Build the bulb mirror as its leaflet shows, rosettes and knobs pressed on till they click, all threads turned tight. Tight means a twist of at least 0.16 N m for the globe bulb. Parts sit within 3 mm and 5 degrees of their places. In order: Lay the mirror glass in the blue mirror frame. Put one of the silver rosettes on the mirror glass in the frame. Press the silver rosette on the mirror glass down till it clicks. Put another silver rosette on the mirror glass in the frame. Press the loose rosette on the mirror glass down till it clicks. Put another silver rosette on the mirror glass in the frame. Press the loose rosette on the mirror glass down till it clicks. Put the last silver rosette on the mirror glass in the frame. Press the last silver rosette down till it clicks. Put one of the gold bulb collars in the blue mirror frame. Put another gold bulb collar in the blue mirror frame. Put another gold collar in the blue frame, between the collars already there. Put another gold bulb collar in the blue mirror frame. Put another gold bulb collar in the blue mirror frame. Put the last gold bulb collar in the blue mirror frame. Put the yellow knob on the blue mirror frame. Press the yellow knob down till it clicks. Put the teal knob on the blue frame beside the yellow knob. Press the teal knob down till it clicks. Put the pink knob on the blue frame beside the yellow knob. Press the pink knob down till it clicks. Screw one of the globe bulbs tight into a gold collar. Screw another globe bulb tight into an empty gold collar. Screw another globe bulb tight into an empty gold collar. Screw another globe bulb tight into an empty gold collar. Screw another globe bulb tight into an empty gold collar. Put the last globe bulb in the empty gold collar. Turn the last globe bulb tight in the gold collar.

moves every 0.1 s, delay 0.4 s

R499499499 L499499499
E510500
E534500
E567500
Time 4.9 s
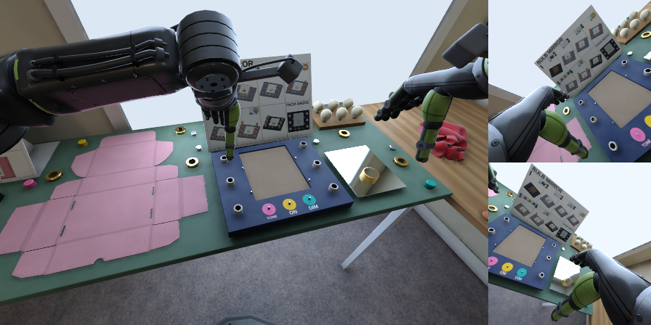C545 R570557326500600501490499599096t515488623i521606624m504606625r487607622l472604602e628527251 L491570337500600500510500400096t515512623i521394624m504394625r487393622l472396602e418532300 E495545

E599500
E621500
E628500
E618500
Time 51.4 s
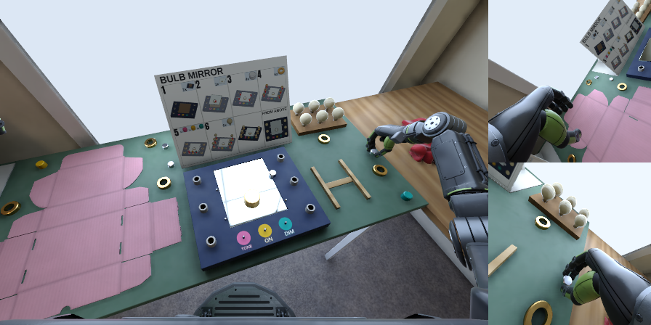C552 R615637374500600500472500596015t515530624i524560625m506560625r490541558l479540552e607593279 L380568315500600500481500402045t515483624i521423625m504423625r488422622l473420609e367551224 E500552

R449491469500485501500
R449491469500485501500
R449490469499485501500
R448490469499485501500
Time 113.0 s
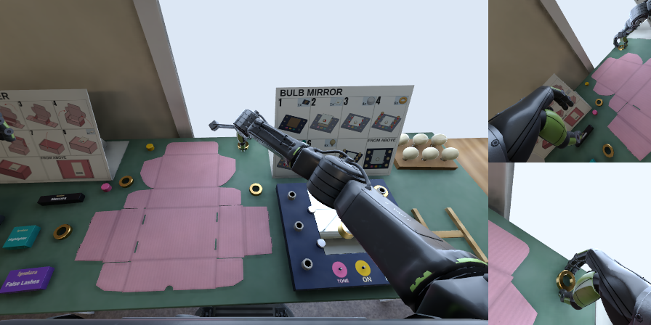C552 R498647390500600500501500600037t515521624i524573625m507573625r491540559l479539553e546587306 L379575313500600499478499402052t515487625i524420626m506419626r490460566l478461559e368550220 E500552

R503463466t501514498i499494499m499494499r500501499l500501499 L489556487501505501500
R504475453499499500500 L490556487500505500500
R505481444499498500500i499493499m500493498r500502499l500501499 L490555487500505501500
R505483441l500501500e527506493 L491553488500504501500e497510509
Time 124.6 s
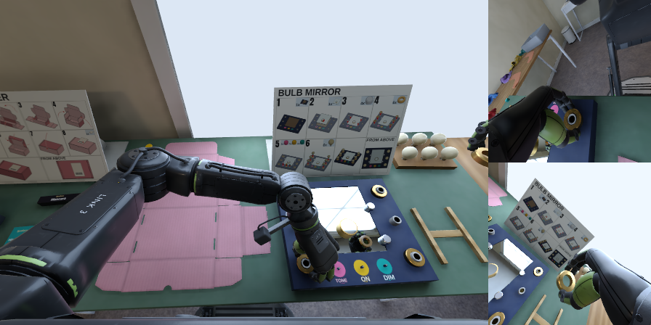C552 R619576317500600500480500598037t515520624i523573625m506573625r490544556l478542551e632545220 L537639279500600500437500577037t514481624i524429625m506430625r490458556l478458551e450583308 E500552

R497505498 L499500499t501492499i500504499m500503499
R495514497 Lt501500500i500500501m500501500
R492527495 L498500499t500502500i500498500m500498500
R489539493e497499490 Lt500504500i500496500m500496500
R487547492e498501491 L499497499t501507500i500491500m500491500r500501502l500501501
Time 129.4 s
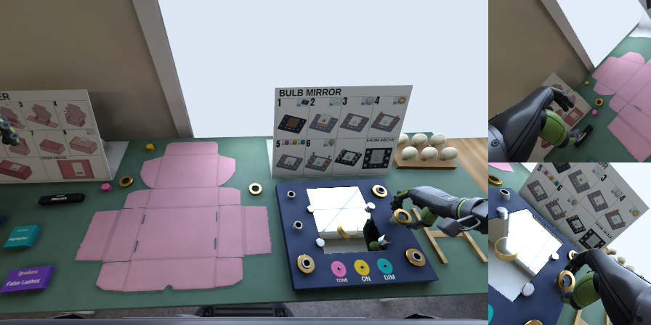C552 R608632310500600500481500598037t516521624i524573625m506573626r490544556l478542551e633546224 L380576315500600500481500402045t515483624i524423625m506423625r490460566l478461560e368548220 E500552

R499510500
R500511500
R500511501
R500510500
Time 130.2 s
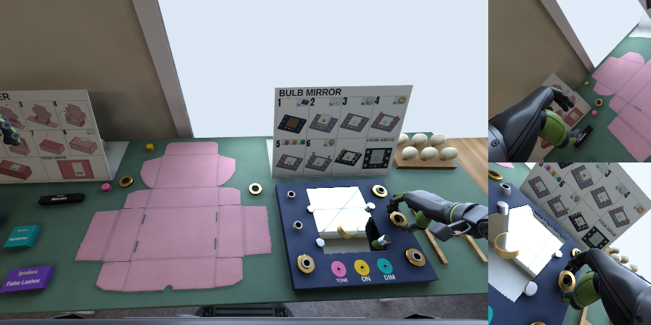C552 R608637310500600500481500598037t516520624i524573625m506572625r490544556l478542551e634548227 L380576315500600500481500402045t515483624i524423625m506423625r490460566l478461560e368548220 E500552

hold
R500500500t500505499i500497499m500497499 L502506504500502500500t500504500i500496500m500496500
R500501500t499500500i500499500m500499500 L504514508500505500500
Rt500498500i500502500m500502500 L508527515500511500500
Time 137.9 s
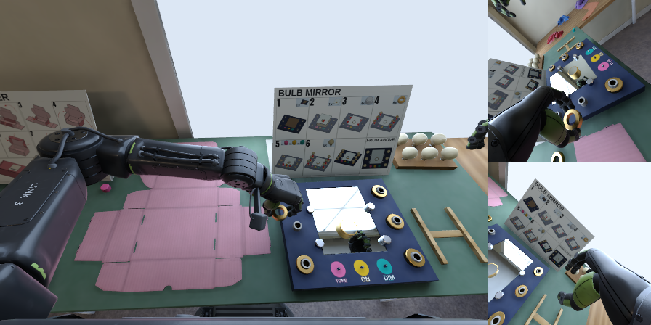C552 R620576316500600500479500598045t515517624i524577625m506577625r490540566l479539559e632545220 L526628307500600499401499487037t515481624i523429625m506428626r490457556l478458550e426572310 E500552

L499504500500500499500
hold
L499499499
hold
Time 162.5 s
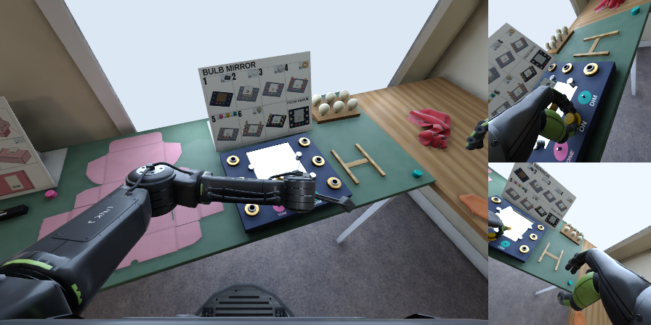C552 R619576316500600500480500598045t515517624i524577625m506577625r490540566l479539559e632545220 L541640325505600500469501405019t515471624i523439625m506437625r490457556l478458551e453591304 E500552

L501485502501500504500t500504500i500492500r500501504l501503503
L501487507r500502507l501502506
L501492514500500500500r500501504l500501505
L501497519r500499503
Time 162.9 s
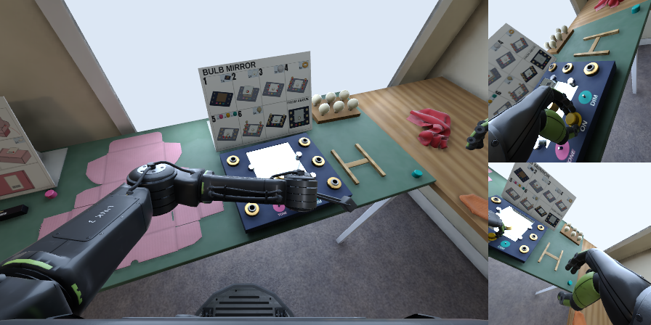C552 R619576316500600500480500598045t515517624i524577625m506577625r490540566l479539559e632545220 L541639325502600500468500405027t515475624i524435625m506433625r490457556l478458551e453590304 E500552

L500502513r500500502l500500502
L500504504r500500502l500500502
L500506499
L499506498r500501501
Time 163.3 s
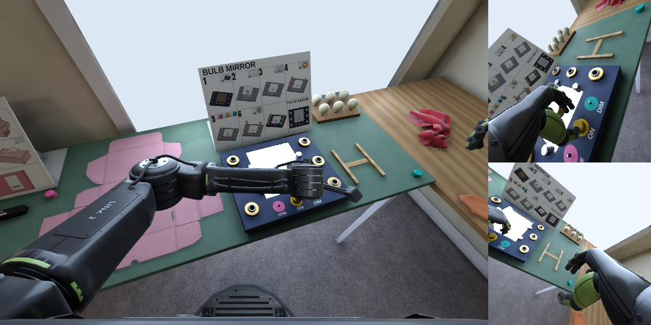C552 R619576316500600500480500598045t515517624i524577625m506577625r490540566l479539559e632545220 L541635330500600500469500405035t515478624i524428625m506428625r490459563l479461557e456587305 E500552

L498509498t501499500r500501501
L498512499
Lr500500501
Lt502500501r500500501
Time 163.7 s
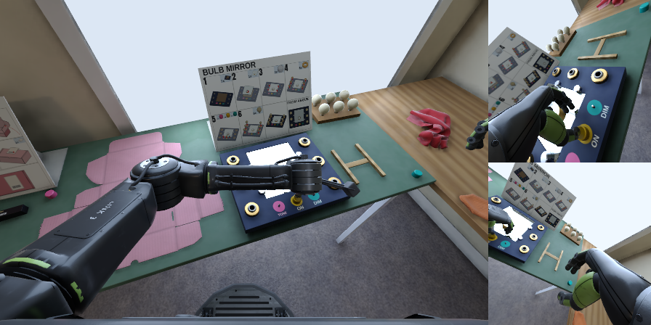C552 R619576316500600500479500598045t515517624i524577625m506577625r490540566l479539559e632545220 L542636332500600500468500405035t514478624i524428625m506428625r490459565l478461559e456587305 E500552

Lt503501501
Lt504501501
R500500501t500505500i500495500m500495500 L497510500
R502504504500501500500 L497505500
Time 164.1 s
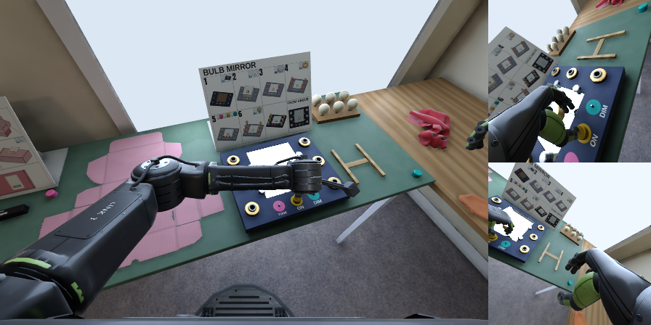C552 R620576316500600500480500598045t515517624i524577625m506577625r490540566l479539559e632545221 L542637333501600500468500405034t513478624i524428625m506428625r490460566l478461559e457588305 E500552

R505511509 L497498499t504500501e500496502
R511522516500502500500m500499500 L497490499t504501501
R517531522500504500500t500507499i500497499m500497499r500500499l500500499 L494482499t501506501i500495500m500495500
R520536526500505499500t500501500i500499500m500499500r500500501l501500500 L481478497t499505500
R521539528500505499500t500506499i500496499m500496499r500500499l500500499 L466476496500499500500t498504499
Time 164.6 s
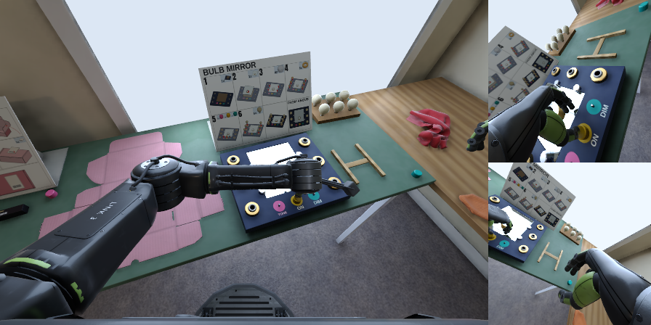C552 R620578318499600500480500598037t515521624i524573625m506572625r490540566l479539559e632545221 L542636333500600499468499405034t515477624i524428625m506428625r490460566l478461559e457587305 E500552

R521541528501505499500t500497501i500501501m500501501r500500501l500500501 L452477495e458492506
R522541528501505499500 L443479494500499500500e449491503
R522541529501506499500 L439479493500498500500t499500500e445489499
R523541529501506499500 L439478494
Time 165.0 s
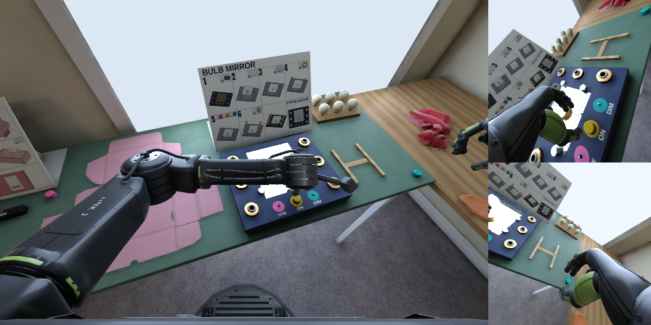C552 R628592328499600499486501599031t515525624i524570625m506570625r490540566l479539559e632546227 L536629331500600500469500405044t517482625i524424625m506424625r490460566l478461559e452585307 E500552

R523541528500505499500 L438479494
R523541528500505499500 L438479493499499500500
R522541528501505499500 L438479493500498500500
R519540525501505499500 L438479494e445480473
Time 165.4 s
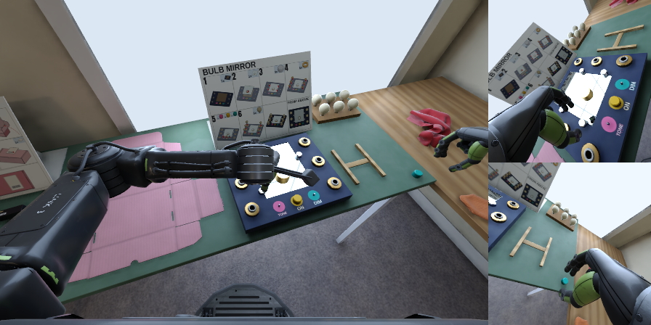C552 R639613342499600500495500600034t515522625i524571626m506571625r490540566l478539560e633553244 L509619328501600501471501404045t515483624i524423625m506423625r490460566l478461559e425580306 E500552

R513534516 L438479494499499501500
R506527508501502499500 L438479493499498500500
R502517502 L438478493
R500508500 L438478493500499500500
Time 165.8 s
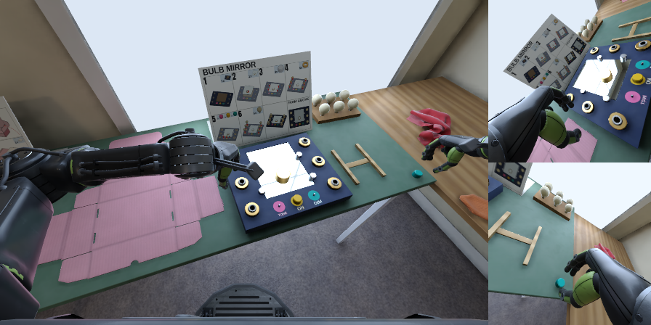C552 R648629353500600499501501600034t515522625i524571626m506571625r490540566l478539560e630560257 L486611326501600501473501404045t515483624i524423625m506423625r490460566l478461559e406576299 E500552

L438479493500499500500
L438479493500499500500
L438479493500498500500
L438479494
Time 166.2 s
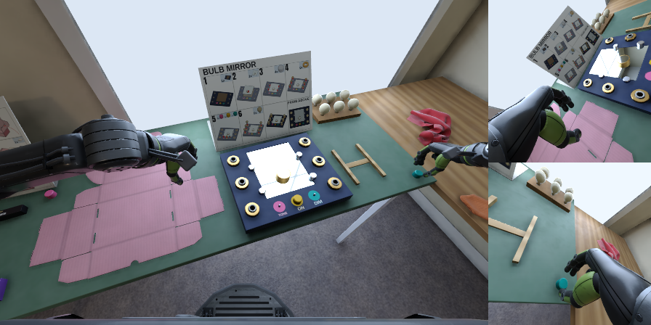C552 R651640357500600500503500600034t515522625i524571626m506571625r490540566l478539560e626568266 L460602323500600500475500403045t515483624i524423625m506423625r490460566l478461559e382566281 E500552

L438479493500499500500
L439479493500499500500
L439479493500498500500
L439479493e502491462
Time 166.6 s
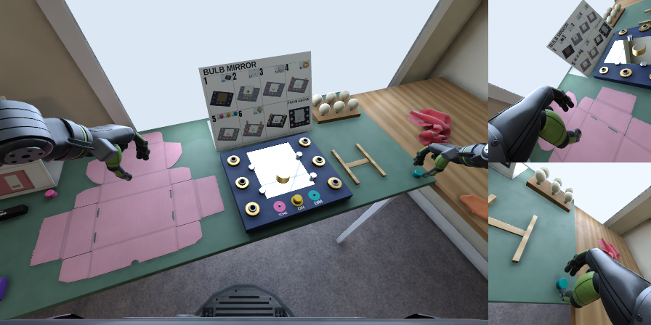C552 R651641357500600500504500600034t515522625i524571626m506571625r490540566l478539560e626568267 L434594320500600500477500403045t515483624i524423625m506423625r490460566l478461559e368556253 E500552

L439479492500499500500e503497469
L441480492500499500500
L449484493
L460487495500499501500
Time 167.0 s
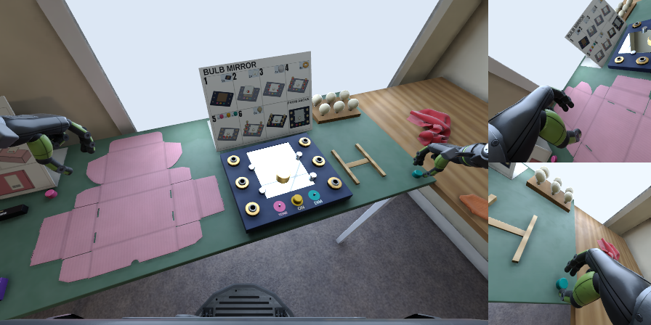C552 R651641357500600500504500600034t515522625i524571626m506571625r490540566l478539560e626568267 L407585318500600500479500402045t515483624i524423625m506423625r490460566l478461559e366547230 E500552

L475491497
L488495498
L496498499
hold
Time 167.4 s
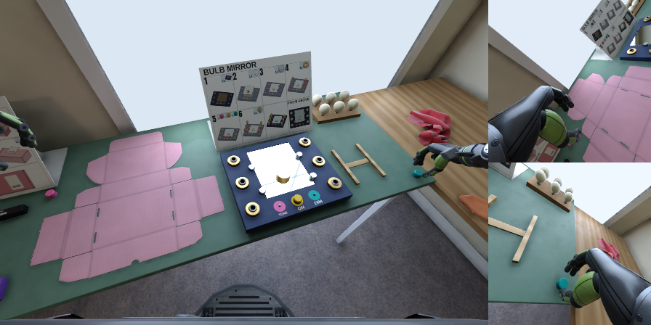C552 R651640357500600500504500600034t515522625i524571626m506571625r490540566l478539560e626568267 L384577315501600500480500402045t515483624i524423625m506423625r490460566l478461559e368545220 E500552

hold
hold
hold
hold
L501500500
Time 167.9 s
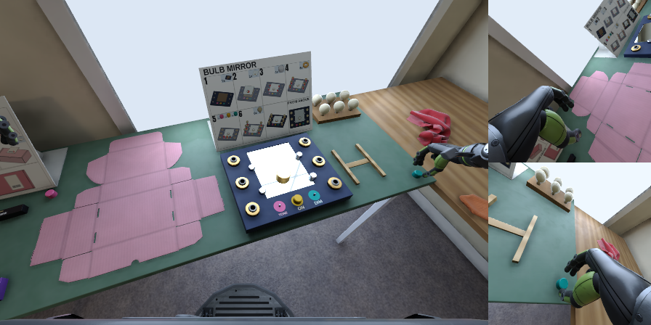C552 R651641357500600500504500600034t515522625i524571626m506571625r490540566l478539560e626568267 L379576315500600500481500402045t515483624i524423625m506423625r490460566l478461559e368545219 E500552

hold
L500499499
hold
R500500499
R502504500
R503509501
R502513500
R501515500t500507500i500493500m500494500
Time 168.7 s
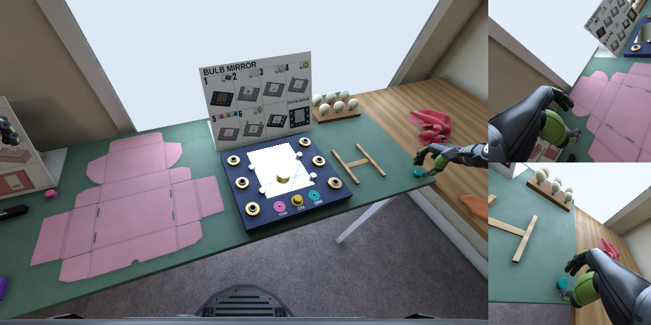C552 R651640357500600500504500600034t515522625i524571626m506571625r490540566l478539560e626568267 L379576315500600500481500402045t515483624i524423625m506423625r490460566l478461559e368545219 E500552

R501512500m500489500
R500506500i500493500m500494500
R500501499t500506500i500494500m500495500
Rt500504499i500497499m500498499
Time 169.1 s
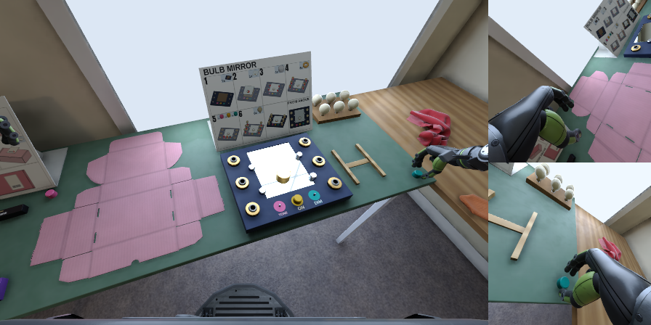C552 R652644357500600500504500600034t515522625i524571626m506571625r490540566l478539560e625571269 L379576315500600500481500402045t515483624i524423625m506423625r490460566l478461559e368545219 E500552

Rt500508497i500496498m500496498r500500498l501501498
Rt500510497i499496498m500495498r500500497
Rm500496498l501500497
Ri499496499m500495498r500500497l501500497
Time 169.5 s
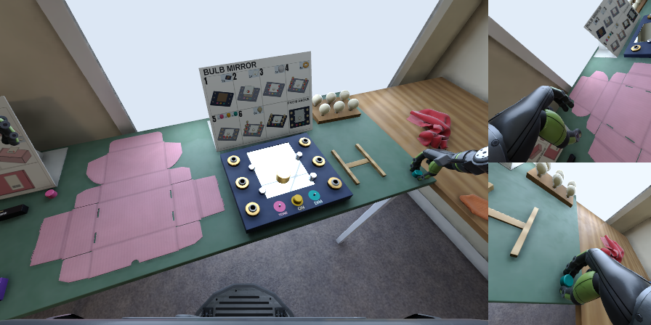C552 R653648358500600500504500600021t515528625i524564626m506564626r490540566l478539560e623573270 L379576315500600500481500402045t515483624i524423625m506423625r490460566l478461559e368545219 E500552

Rr500500497
Rt501509498r500500497l500500498
Rr500500497l500500498
hold
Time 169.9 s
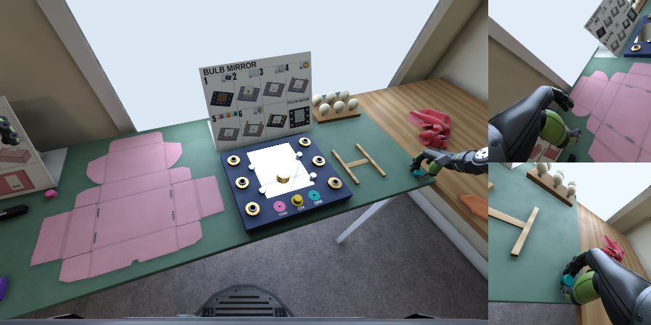C552 R652648358500600500504500600019t515529624i524563625m506563625r490540564l479540558e623573270 L379576315500600500481500402045t515483624i524423625m506423625r490460566l478461559e368545219 E500552

R500498499r500501497l500501498
R498492499
R495484498500499500500
R484481495500497500500r499501498l500501498e511482485
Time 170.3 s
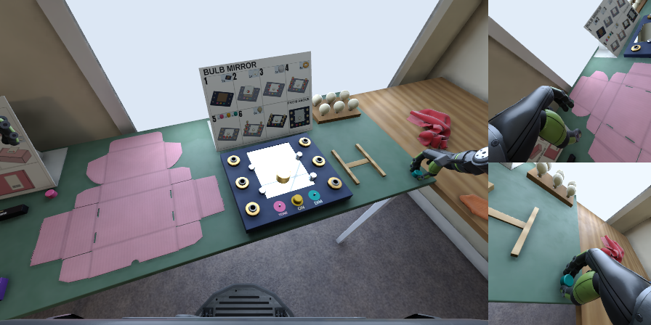C552 R652648358500600500504500600019t515529624i524563625m506563625r490540560l479540554e623573270 L379576315500600500481500402045t515483624i524423625m506423625r490460566l478461559e368545219 E500552

R470482492500496501500e513479480
R457486488500494501500
R447489485500492500500t501511497i499495499r500502499
R442490485500492500500t501512497i499494499m499494498
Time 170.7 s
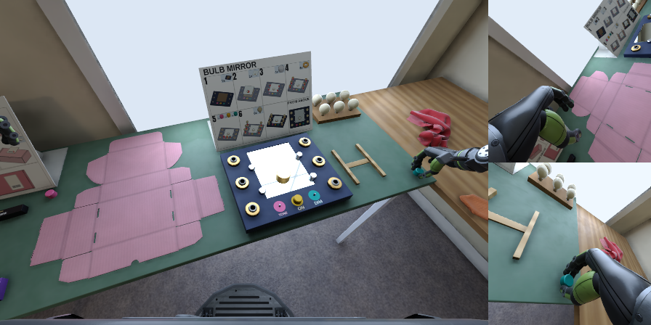C552 R651644357500600500502500600019t515529624i524563625m506563625r490541558l479540553e625571268 L379576315500600500481500402045t515483624i524423625m506423625r490460566l478461559e368545219 E500552

R440490485500492501500t501513496
R440490485500492501500i499493498m500493498
R441490485499491501500
R441490485499491501500
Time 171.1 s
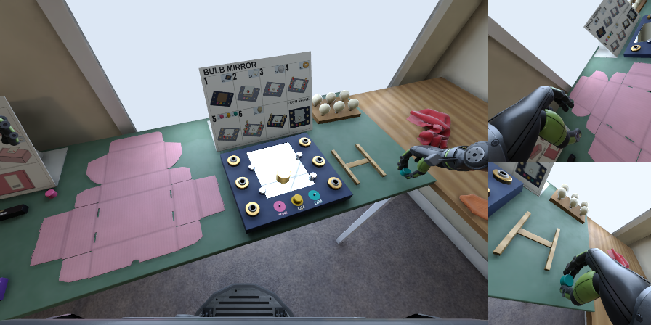C552 R631638352501600500493500600019t516529624i524563625m506563625r490543556l478541551e630563259 L379576315500600500481500402045t515483624i524423625m506423625r490460566l478461559e368545219 E500552

R441491485500492501500
R442491485500492500500
R442490485500491500500
R442490485500491501500e496502514
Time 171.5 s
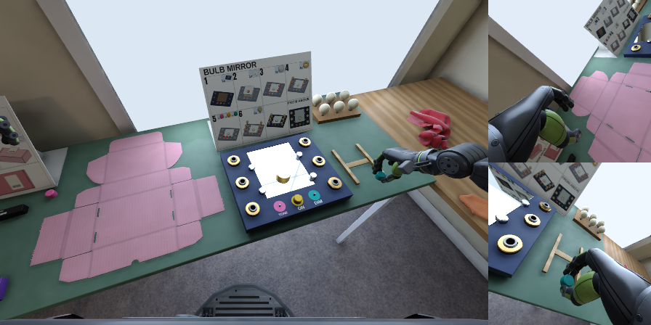C552 R606634345500600500480500598018t516529624i524563626m506563626r490543556l478541551e632560254 L379576315500600500481500402045t515483624i524423625m506423625r490460566l478461559e368545219 E500552

R442491485499492501500t501511497i499495498m499494497
R447492486499493500500t501512497i499494498
R453495487500493500500t501511498i499495499
R465505491500494501500t500513497i499494498
